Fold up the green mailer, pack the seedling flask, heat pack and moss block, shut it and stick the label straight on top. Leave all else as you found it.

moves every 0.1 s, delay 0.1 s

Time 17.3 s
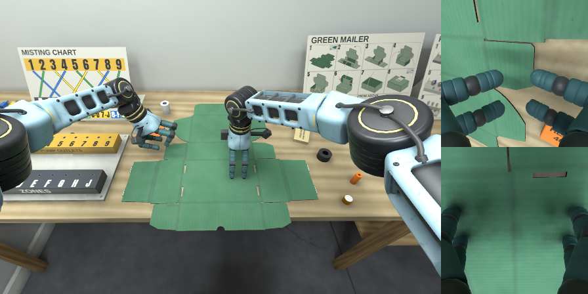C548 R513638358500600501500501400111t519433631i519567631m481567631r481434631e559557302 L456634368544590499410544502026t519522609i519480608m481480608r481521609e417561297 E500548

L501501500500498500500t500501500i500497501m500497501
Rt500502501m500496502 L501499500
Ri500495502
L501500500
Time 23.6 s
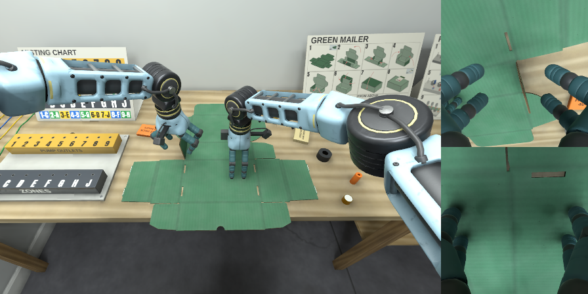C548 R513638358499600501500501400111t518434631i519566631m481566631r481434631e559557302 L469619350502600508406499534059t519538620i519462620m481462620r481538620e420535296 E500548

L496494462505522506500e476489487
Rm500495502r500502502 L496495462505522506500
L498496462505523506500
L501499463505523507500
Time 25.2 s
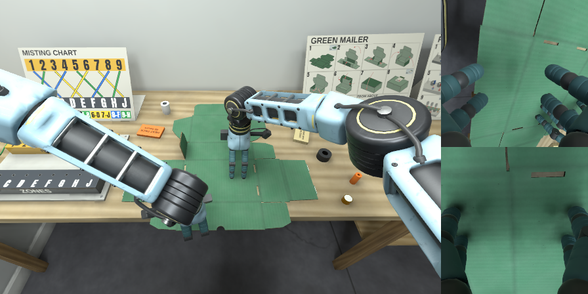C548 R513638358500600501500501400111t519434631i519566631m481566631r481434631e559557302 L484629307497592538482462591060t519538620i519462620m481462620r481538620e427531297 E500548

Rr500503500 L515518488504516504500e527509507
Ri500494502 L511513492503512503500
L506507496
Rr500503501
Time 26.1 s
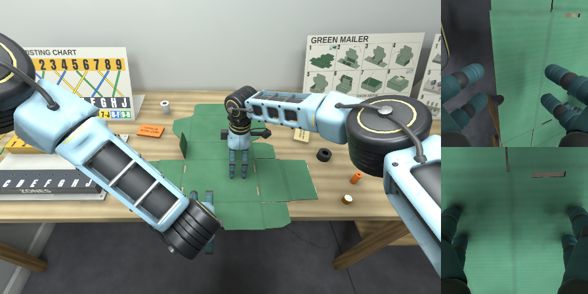C548 R513638358500600501500501400111t519434631i519566631m481566631r481434631e559557302 L489634303500590543499457590060t519538620i519462620m481462620r481538620e435533299 E500548

L500517506
Rt500501501 L499524511
L499524515
L499516521
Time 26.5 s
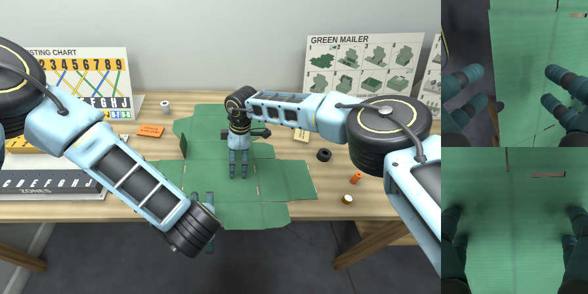C548 R513638358500600501500501400111t519434631i519566631m481566631r481434631e559557302 L488640306499591542499458591060t519538620i519462620m481462620r481538620e436538300 E500548

L500504523e498499500
L500487520
Rt500501500i500493503 L500473514
Rm500495502 L500464514
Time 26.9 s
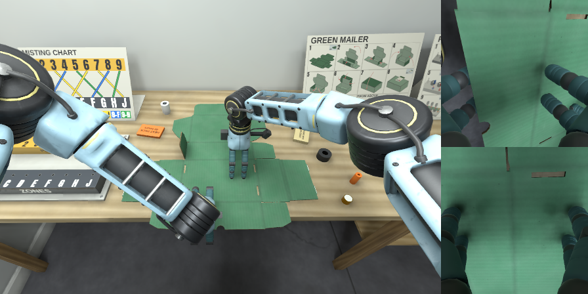C548 R513638358500600501500501400111t519434632i519566631m481566631r481434631e559557302 L488640312499591542499458591062t519538620i519460620m481460620r481538620e434536300 E500548

L500463519i500503499m500503499
L501466527e488478490
L500471532i500504499m500504499e490481491
L500478538
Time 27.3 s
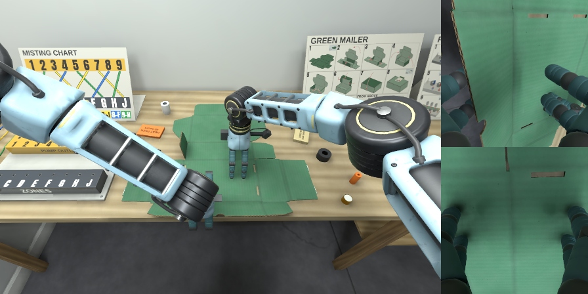C548 R513638358500600501500501400111t519434631i519566631m481566631r481434631e559557302 L488628318500591542499458591061t519538620i519460620m481460620r481538620e430529296 E500548

L500485541m500504499
Rt499502500r500504501 L500495541i500504499
L500502539m500505499
L500507533i500505499e499514505
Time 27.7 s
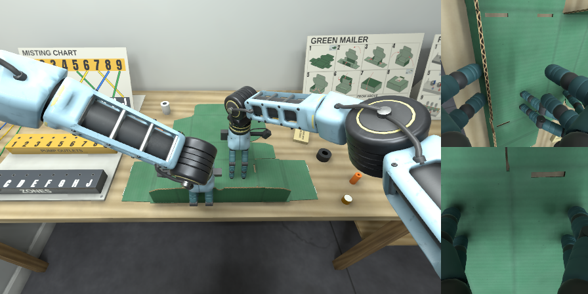C548 R513638358500600501500501400111t518434631i519566631m481566631r481434631e559557302 L488624331500591542499458591061t519538620i519460620m481460620r481538620e429529296 E500548

Ri500494502 L500509526e497520506
L500509517
Li500504500m500505500
L500498494
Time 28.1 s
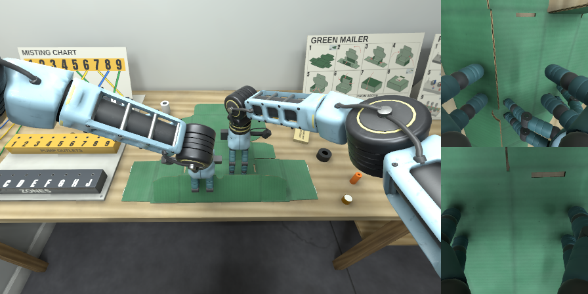C548 R513638358500600501500501400111t518434631i519566631m481566631r481434631e559557302 L488627339499591542499458591059t519538620i519462619m481462619r481538620e428534298 E500548

Rt500501501m500496501 L500491479
Rr500503501 L500492463
Rm500496502 L500497453m500502500
L501505454
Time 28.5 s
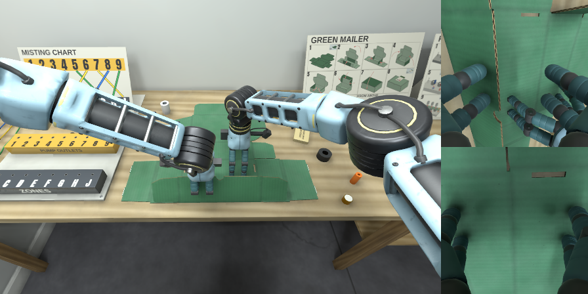C548 R513638358500600501500501400111t518434631i519566631m481566631r481434631e559557302 L488624329500590543499457590056t519538620i519465620m481466620r481538620e426531296 E500548

Rt501501501 L501510461i500498500m500499500e506499501
L501510475i500497500m500498500e506501502
Lm500497500
Rm500495502
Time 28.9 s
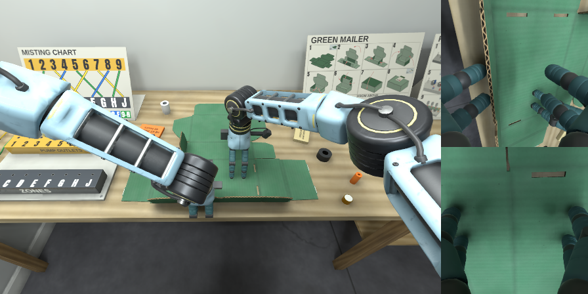C548 R513638358500600501500501400111t519434632i519566631m481566631r481434631e559557302 L488627319500590543499457590058t519538620i519463620m481464620r481538620e428531297 E500548

Lm500498500
hold
Rt500502500i500493503
L495498496497500500500t500508509i500490511m500490511r500509511
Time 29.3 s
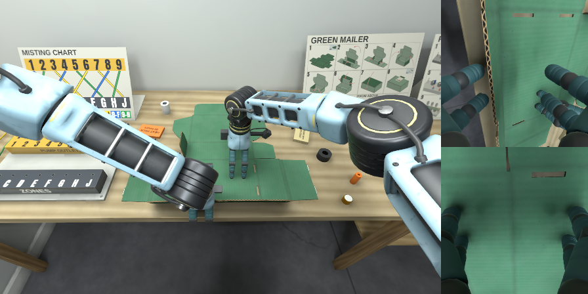C548 R513638358500600501500501400111t519434631i519566631m481566631r481434631e559557302 L488627319500591542499457591059t519538620i519462620m481463620r481538620e428531297 E500548

L486493488492500501500t500522511i500476511m500476511r500523511
L474487479486500501500t500524510i500473510m500473510r500526510
Rr500502502 L464481471481500501500r500520503
Rt500501500m500495501 L457478466478500501500t500508501
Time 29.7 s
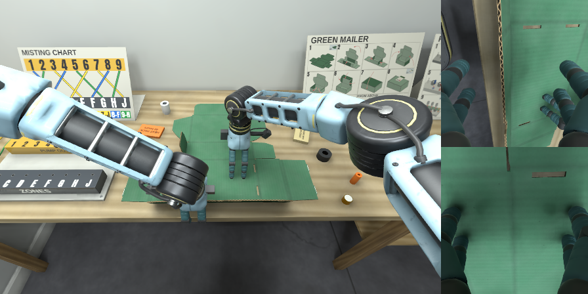C548 R513638358500600501500501400111t519434631i519566631m481566631r481434631e559557302 L481624313499595531499469595109t519562631i519437631m481437631r481563631e419528293 E500548

L455477463476500502500t500504500
Rt499501500 L454477462475500502500r500501500
L455477462474500502500
Rr500503501 L458484465476500502500e455515469
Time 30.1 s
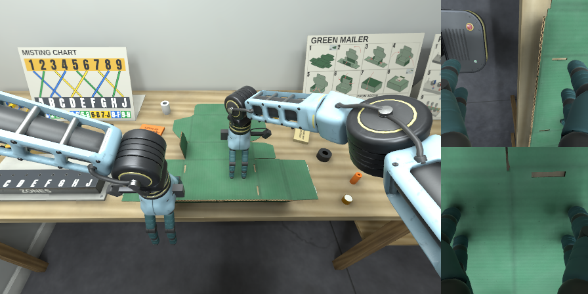C548 R513638358500600501500501400111t518434631i519566631m481566631r481434632e559557302 L466616300498600504499496600112t519566631i519434631m481434631r481566631e400527282 E500548

Rt500501501r500503500 L464496471480500501500e464523476
L472515481487500501500e472533486
Rm500496502 L480534491494500500500e481540494
L488545502502500500500e488538500
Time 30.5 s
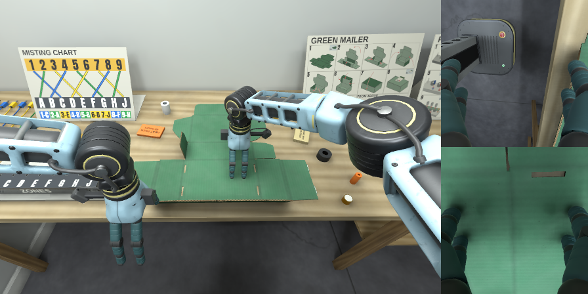C548 R513638358500600501500501400111t518434631i519566631m481566631r481434631e559557302 L455621292498599487500513599112t519566631i519434631m481434631r481566631e389537275 E500548

L493547511509500499500e491535500
L497538521512499498500e496527501
L500525529511499498500
Rm500495502 L503511535
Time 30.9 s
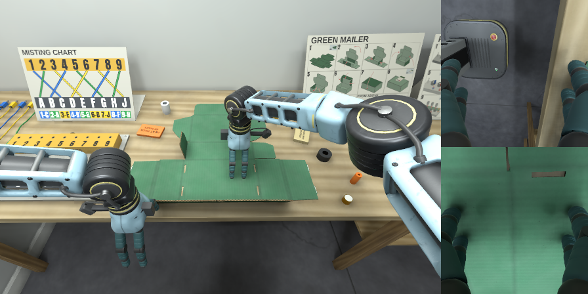C548 R513638358500600501500501400111t518434631i519566631m481566631r481434631e559557302 L453632297500600497499503600112t519566631i519434631m481434631r481566631e388547276 E500548

L509500538
Ri500493502 L517493536501500500500
L526489532499500500500
L533488523497500500500
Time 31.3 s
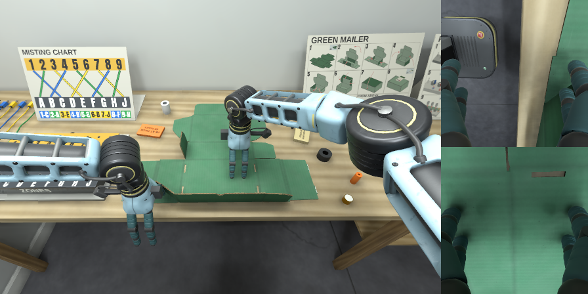C548 R513638358500600501500501400111t518434631i519566631m481566631r481434631e559557302 L459631310500600498499502600112t519566631i519434631m481434631r481564632e394546282 E500548

Rm500495503 L539488513495500500500r500503499
L541492501494500500500
L540496491494500499500r500503499
Rt501500501 L535500485494500499500
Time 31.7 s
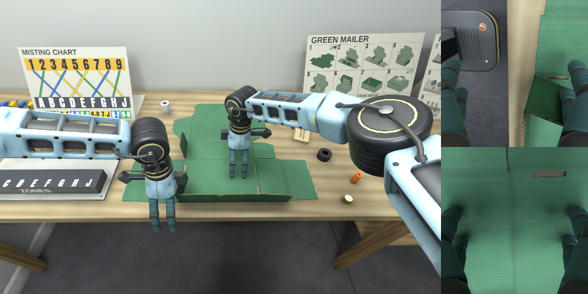C548 R513638358499600501500501400111t518434631i519566631m481567631r481434631e559557302 L470628311499600492499508600112t519566631i519434631m481434631r481566631e404546291 E500548

Ri500493503 L527503482495501499500
Rm500495502r500502502 L519505484496501500500e513500508
L511505488497500500500
Rt500501500 L502502497499500500500r500499500
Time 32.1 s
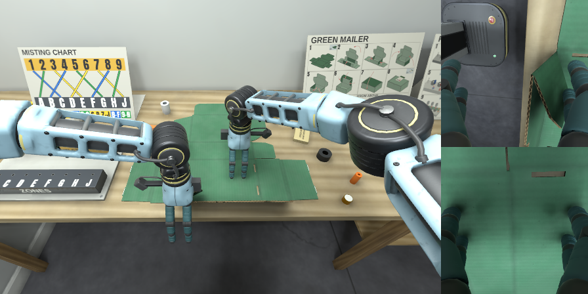C548 R513638358499600501500501400111t519434632i519566631m481566632r481434632e559557302 L478629305500599487499513599112t519566631i519434631m481434631r481568630e410547294 E500548

Rm500495501 L491498509501500500500r500498500
Rt500501499 L478496518504500500500
Rr500503500 L464497522507500500500
L457498516509500500500r500498501
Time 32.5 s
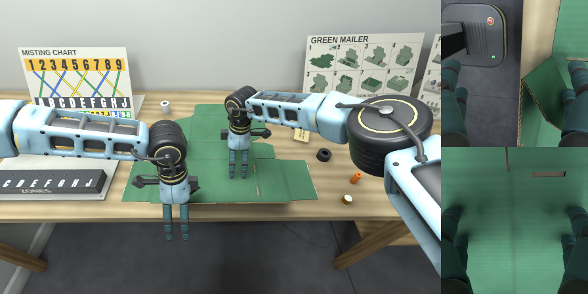C548 R513638358499600501500501400111t519434631i519566631m481566631r481434632e559557302 L472628310500600491499509600112t519566631i519434631m481434631r481567630e405546291 E500548

L458496506509500500500
L468496498507500500500
L483496497
L494499498502500501500
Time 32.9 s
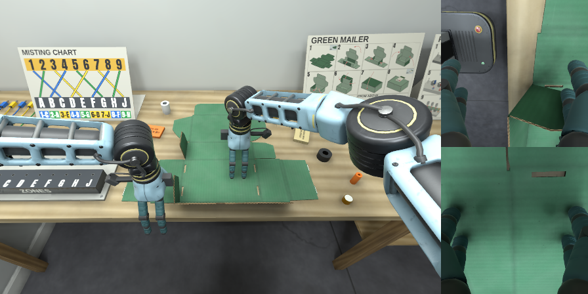C548 R513638358500600501500501400111t519434631i519566631m481566631r481434631e559557302 L460627311501600500499500600112t519566631i519434631m481434631r481566631e395545283 E500548

hold
hold
Rt500501501
L501498500
L501487500
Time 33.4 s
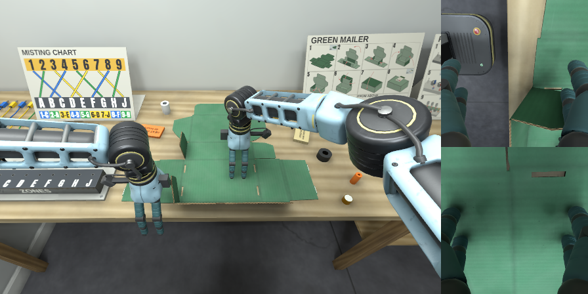C548 R513638358500600501500501400111t519434631i519566631m481566631r481434631e559557302 L460627311500600500499500600112t519566631i519434631m481434631r481566631e394545283 E500548

L502474501
L509464503499500500500e504484500
L520462506498500500500e514482508
L537472511496500500500e531485522
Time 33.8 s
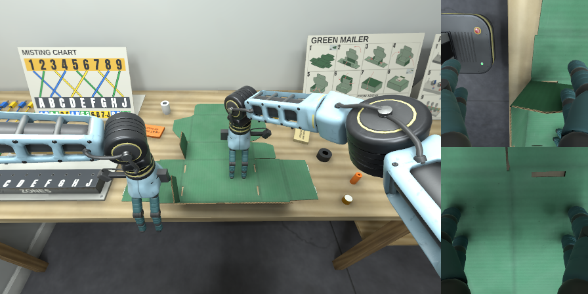C548 R513638358500600501500501400111t519434631i519566631m481566631r481434631e559557302 L462617312500600500499500600112t519566631i519434631m481434631r481566631e396541283 E500548

L552484515495500500500e544491531
Rr500503502 L560494518495500500500
L560502517495500500500
Rm500495502 L546517513
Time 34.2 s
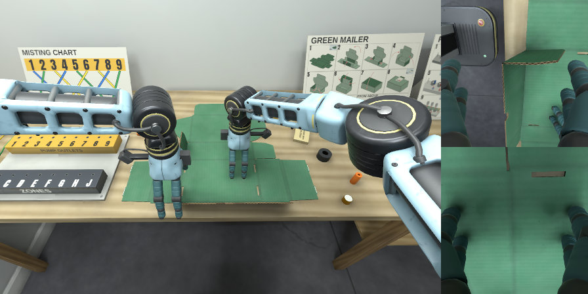C548 R513638358500600501500501400111t519434631i519566631m481566631r481434631e559557302 L477613316499600494499506600112t519566631i519434631m481434631r481566631e412539294 E500548

L530533508
L514545507500500499500
L505549509
Rr500503501 L501545514
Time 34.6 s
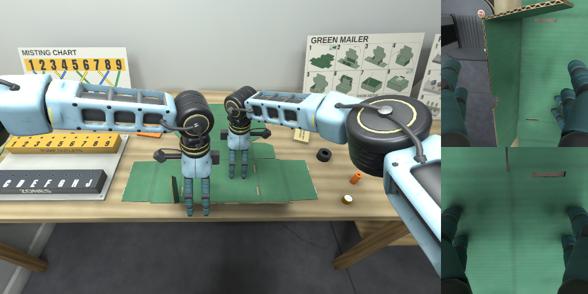C548 R513638358500600501500501400111t519434631i519566631m481566631r481434631e559557302 L488623319499600492499508600112t519566631i519434631m481434631r481566631e421546299 E500548

L499539518
L499531516
L499525511
L499521505
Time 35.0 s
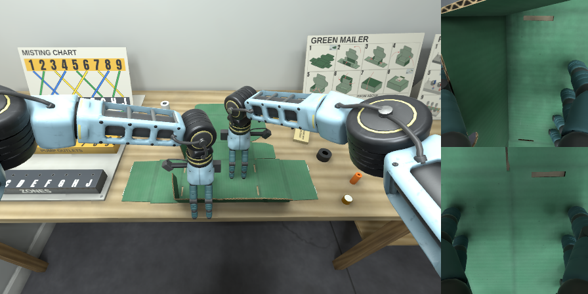C548 R513638358500600501500501400111t519434631i519566631m481566631r481434631e559557302 L488635324500600491499509600112t519566631i519432631m481432631r481566631e424552300 E500548

Ri500494502m500496502 L499519501i500503501
Rr500503501
Lm500502500
Lt500499500
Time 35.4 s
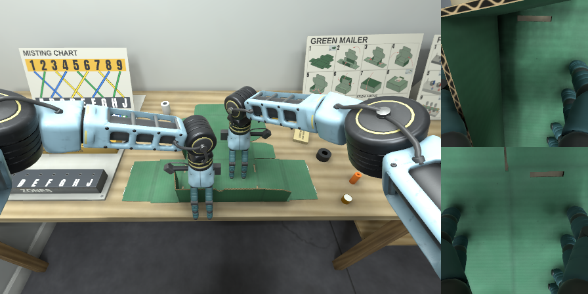C548 R513638358500600501500501400111t519434631i519564632m481565632r481434631e559558303 L488638325500600496499504600112t519567631i519435631m481434631r481567631e424553301 E500548

Ri500496502 Lr500499501
hold
Ri500496502m500498502
R501507501m500498501 L499510501t500499501m500499501
R501499501i500497501r500503500 Lt500498501m500499501
